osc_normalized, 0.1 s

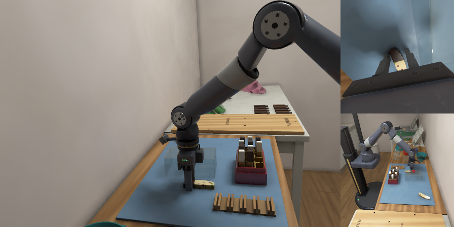R 602 -99 21, 0 0 -100, 13 -99 0, 42. Base. Camera 360 604 463, 37 -89 -27, -93 -36 -8

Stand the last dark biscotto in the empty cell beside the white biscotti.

[0.004, 0.001, 0.005, 0.002, -0.010, 0.000, 0.55, 0.000, 0.000, 0.000]
